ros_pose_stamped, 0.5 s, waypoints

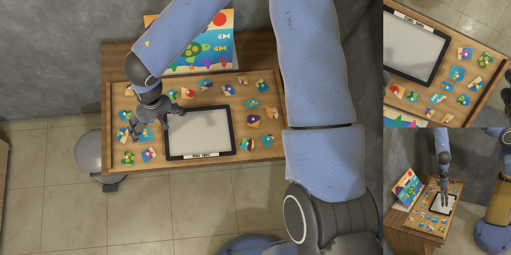R 378 -632 287, 0 1 -100, 95 32 0, 152, tips 0 -92 177, 15 90 178, -15 90 178. Base. Camera 322 -210 1348, -5 -35 -94, -99 14 0
pose: {position: {x: 0.3785, y: -0.6319, z: 0.2875}, orientation: {x: -0.585, y: -0.811, z: -0.003, w: 0.002}}
gripper: {position: 0.1523}
thumb: {thumb_x: 0.0000, thumb_y: -0.0919, thumb_z: 0.1767}
index: {index_x: 0.0152, index_y: 0.0902, index_z: 0.1782}
middle: {middle_x: -0.0152, middle_y: 0.0902, middle_z: 0.1782}
base: {forward: 0.0000, left: 0.0000, turn_left: 0.000}

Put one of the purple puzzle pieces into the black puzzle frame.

pose: {position: {x: 0.3709, y: -0.6419, z: 0.2778}, orientation: {x: -0.597, y: -0.802, z: -0.002, w: -0.002}}
thumb: {thumb_x: 0.0000, thumb_y: -0.0917, thumb_z: 0.1767}
index: {index_x: 0.0152, index_y: 0.0901, index_z: 0.1782}
middle: {middle_x: -0.0152, middle_y: 0.0901, middle_z: 0.1782}
base: {forward: 0.0000, left: 0.0001, turn_left: 0.000}
